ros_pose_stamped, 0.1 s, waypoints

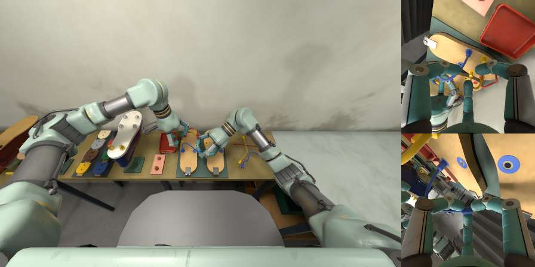R 420 6 80, -38 73 -57, -79 -57 -21, 14, tips 0 -15 131, 13 7 131, -13 7 131. L 473 100 120, -1 -22 -98, 52 84 -19, 29, tips 0 23 132, 19 -11 132, -20 -11 133. Base. Head 0 49. Camera 105 1 582, 66 0 -75, 0 -100 0
right_pose: {position: {x: 0.4200, y: 0.0063, z: 0.0801}, orientation: {x: -0.809, y: 0.358, z: 0.363, w: 0.291}}
right_gripper: {position: 0.0138}
right_thumb: {thumb_x: 0.0000, thumb_y: -0.0151, thumb_z: 0.1314}
right_index: {index_x: 0.0126, index_y: 0.0072, index_z: 0.1313}
right_middle: {middle_x: -0.0132, middle_y: 0.0072, middle_z: 0.1314}
left_pose: {position: {x: 0.4726, y: 0.1000, z: 0.1203}, orientation: {x: 0.266, y: 0.958, z: -0.107, w: 0.022}}
left_gripper: {position: 0.0290}
left_thumb: {thumb_x: 0.0000, thumb_y: 0.0225, thumb_z: 0.1322}
left_index: {index_x: 0.0195, index_y: -0.0112, index_z: 0.1321}
left_middle: {middle_x: -0.0196, middle_y: -0.0110, middle_z: 0.1326}
base: {forward: 0.0000, left: 0.0000, turn_left: 0.000}
head: {pan: 0.001, tilt: 0.849}

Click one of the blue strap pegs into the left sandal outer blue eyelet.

right_pose: {position: {x: 0.4200, y: 0.0063, z: 0.0793}, orientation: {x: -0.810, y: 0.355, z: 0.366, w: 0.290}}
right_gripper: {position: 0.0002}
right_thumb: {thumb_x: 0.0000, thumb_y: -0.0151, thumb_z: 0.1304}
right_index: {index_x: 0.0116, index_y: 0.0072, index_z: 0.1313}
right_middle: {middle_x: -0.0122, middle_y: 0.0071, middle_z: 0.1314}
left_pose: {position: {x: 0.4731, y: 0.1005, z: 0.1201}, orientation: {x: 0.267, y: 0.958, z: -0.107, w: 0.022}}
left_gripper: {position: 0.0300}
left_thumb: {thumb_x: 0.0000, thumb_y: 0.0219, thumb_z: 0.1320}
left_index: {index_x: 0.0201, index_y: -0.0115, index_z: 0.1316}
left_middle: {middle_x: -0.0198, middle_y: -0.0112, middle_z: 0.1327}
base: {forward: 0.0002, left: 0.0003, turn_left: 0.001}
head: {pan: 0.014, tilt: 0.841}
